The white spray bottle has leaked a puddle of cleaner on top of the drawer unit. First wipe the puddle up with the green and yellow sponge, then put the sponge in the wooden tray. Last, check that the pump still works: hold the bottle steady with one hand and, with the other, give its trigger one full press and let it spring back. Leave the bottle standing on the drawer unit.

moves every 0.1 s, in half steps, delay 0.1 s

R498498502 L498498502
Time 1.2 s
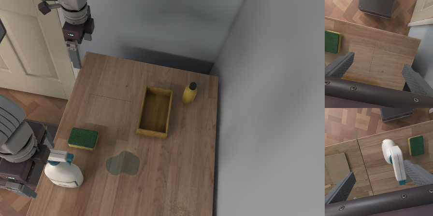C560 R441670298500600500513500599110e383594323 L450683400500600500513500599110e394592420

hold
R498498506500500498460 L498500500500502498500
R497498516498500494500 L498500496498506496500
R494496530499500488500 L501502488496512494500
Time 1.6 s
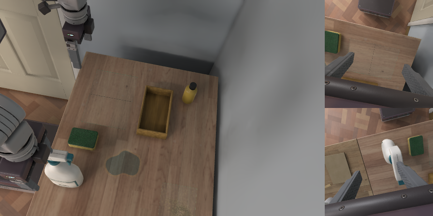C560 R441670299502600500513500599070e382593324 L450683399501600500515500599110e393591420

R491494548497498482500 L501504480493522490500
R491492554497498478500 L502504474491528485500
R491492546497498482500 L504506470491532485500
R494494530499498488500 L504506468491534483500
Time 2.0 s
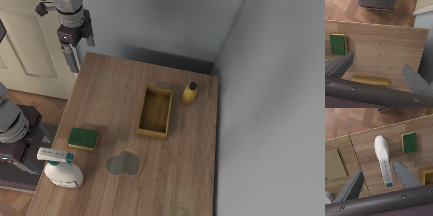C560 R440669309515599498512500599070e371586330 L451684394509599493533503594110e391590420

R497498514 L506506464491534483500
L506506464489534483500
L504508464489534485500
L502506466489532485500
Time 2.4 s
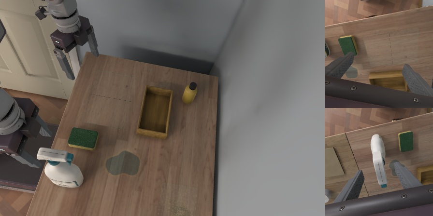C560 R440669310517598498512500599070e370585331 L452686386517597483556504583110e389589419

L502504466487532485500
L500504466487534485500
L502504466485534485500
L502506466485534487500
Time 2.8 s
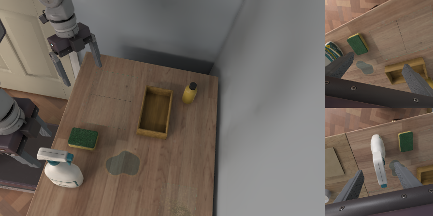C560 R440669310517598498512500599070e370585331 L453687379522593470575504566110e389589420

L500506466485534489500
L498504464485534491500
L498504464485534491500
L500504466483534491500
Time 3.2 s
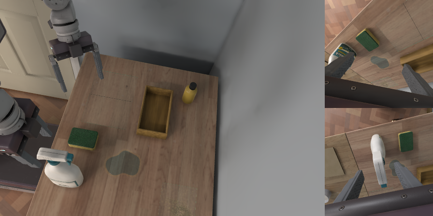C560 R440669310517598498512500599070e370585331 L454689371519587455589505546110e393591420

L498504466483534491500
L498504466480534493500
L498502464480534495500
L496504466480534495500
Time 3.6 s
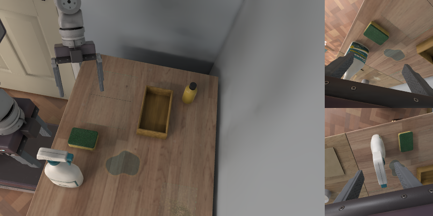C560 R440669310517598498512500599070e370585331 L454690362508579439598505519110e399596419

L496504466480534495500
L496504468482534495500
L496502470482532495500
L494502474484528495500
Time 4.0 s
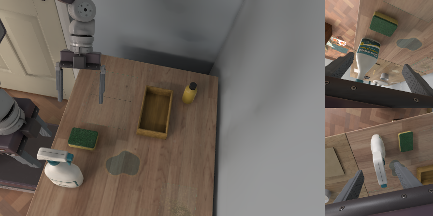C560 R440669310517598498512500599070e370585331 L453691356496571430600503497110e407604418

L495502480488520495500
L497500488492512498500
hold
hold
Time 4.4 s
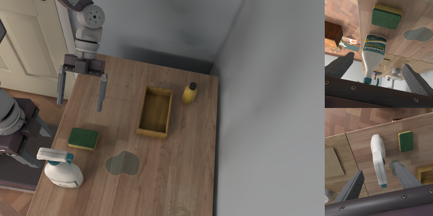C560 R440669310517598498512500599070e370585331 L453692353490567427599500487110e410608418

hold
hold
L498498502
R498496502
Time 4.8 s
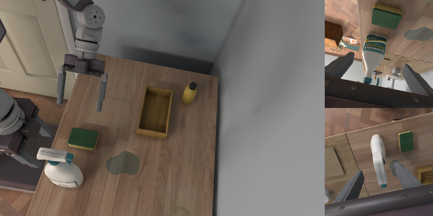C560 R440669310517598498512500599070e370585331 L453692353490567426599500487110e410608418

L496498502
hold
L498498502
hold
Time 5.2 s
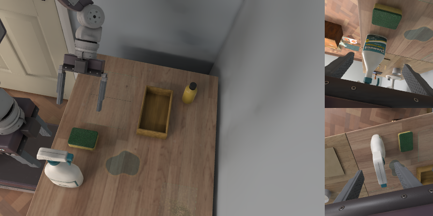C560 R440669310517598498512500599070e370585331 L453691353490567426599500487110e410607418

hold
L498500502
R498498502e500506500 L498504502e502508500
Re498514502 L498512502e500514500
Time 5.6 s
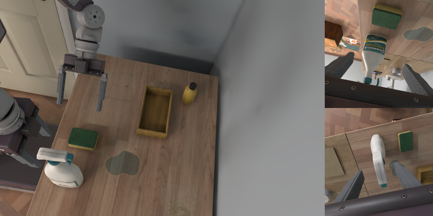C560 R440669310517598498512500599070e370585331 L453692353490567426599500487110e410608418

Re498520502 L498518502e500522500
Re496524502 L498520500e500526500
R498496502e496526502 L498526500e500530500
R498496502e496532502 L498530502e500534500
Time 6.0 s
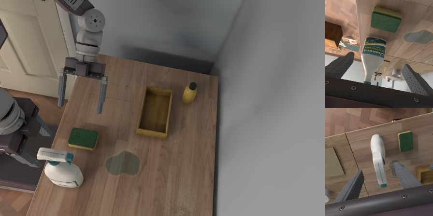C560 R440669310517598498512500599070e368590332 L453697353490567426599500487110e410613418

Re498536502 L498534502e502538500
Re498540500 L498538502e500542500
Re500542500 L498540502e500544500
Re500544500 L498542502e500544500
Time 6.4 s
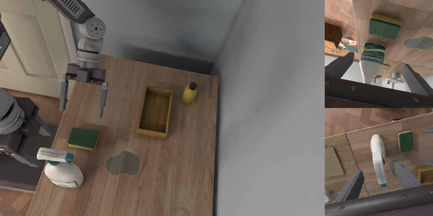C560 R440669310517598498512500599070e368598332 L453706353490567426599500487110e410621418

Re502544500 L498542500e502544500
Re504544498 L498542500e502544500
Re506544498 L498542502e502544500
Re506544498 L498540502e500544500
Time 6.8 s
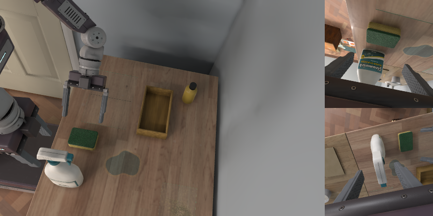C560 R440669310517598498512500599070e368607332 L453715353490567426599500487110e410631418

Re508546497 L498538502e500542500
Re510544497 L498534500e500538500
Re510538497 L498530500e500534500
R498500502e508532497 L498526502e502528500
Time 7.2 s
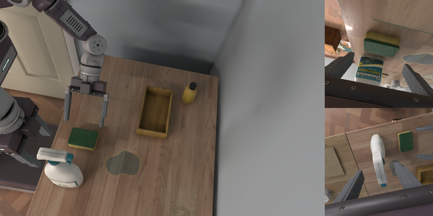C560 R440669310517598498512500599070e369616332 L453722353490567426599500487110e410638418

Re508526498 L498522502e502524500
L498516502e502518500
R498500500 L498510502e502512500
hold
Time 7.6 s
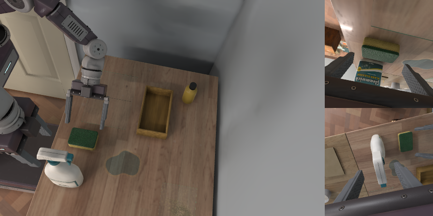C560 R440669310517598498512500599070e370620331 L453726353490567426599500487110e410642418

hold
R498500502
hold
hold
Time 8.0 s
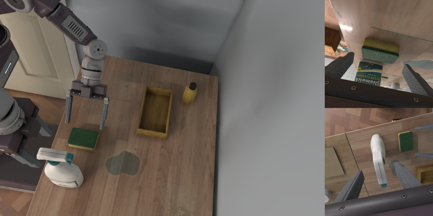C560 R440669310517598498512500599070e370620331 L453726353490567426599500487110e410642418

L498504496
L497512492
L495522484
L495532478
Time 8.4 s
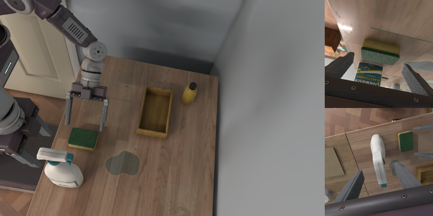C560 R440669310517598498512500599070e370620331 L452729352490567426599500487110e411644416

L496536474
L496534474
L495526480
L497516490
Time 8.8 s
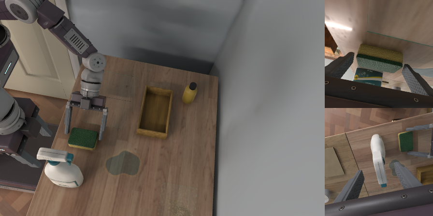C560 R440669310517598498512500599070e370620331 L452736346490567427599500487110e413649413

L498506496
hold
hold
L498500502498500500474
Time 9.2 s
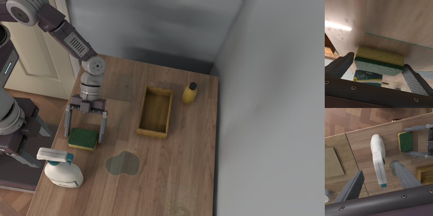C560 R440669310517598498512500599070e370620331 L452737345490567426599500487110e413649412

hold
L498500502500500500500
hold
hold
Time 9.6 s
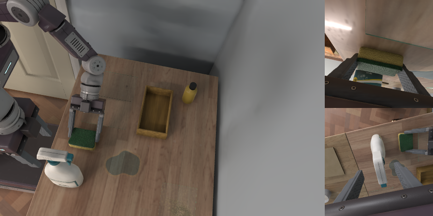C560 R440669310517598498512500599070e370620331 L452737345490567426599500487085e413649412

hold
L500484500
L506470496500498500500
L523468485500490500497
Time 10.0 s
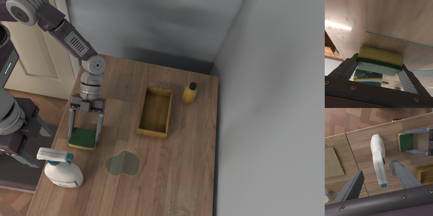C560 R440669310517598498512500599070e370620331 L452735345491567426599500487086e413648412

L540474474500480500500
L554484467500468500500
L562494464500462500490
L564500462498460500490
